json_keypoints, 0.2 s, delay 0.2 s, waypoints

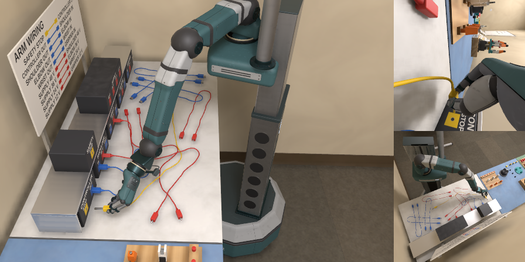R 296 689 844, 64 36 -68, -42 90 9, 4, tips 17 33 124, 16 58 126, 7 46 62. Base. Camera -196 1273 1814, 24 -71 -66, -94 -33 1
{"arm": {"points": [218.8, 645.5, 925.6, 300.6, 678.4, 843.3, 290.6, 700.2, 845.5], "thumb": [16.9, 32.5, 124.2], "index": [16.2, 57.8, 125.8], "middle": [6.8, 45.5, 61.8]}, "base": [0.0, 0.0, 0.000]}

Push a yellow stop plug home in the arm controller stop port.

{"arm": {"points": [236.7, 658.4, 921.7, 318.9, 687.0, 838.6, 310.0, 704.8, 838.2], "thumb": [18.7, 53.6, 116.2], "index": [19.7, 36.7, 116.9], "middle": [6.7, 45.5, 62.5]}, "base": [0.1, 0.0, 0.000]}
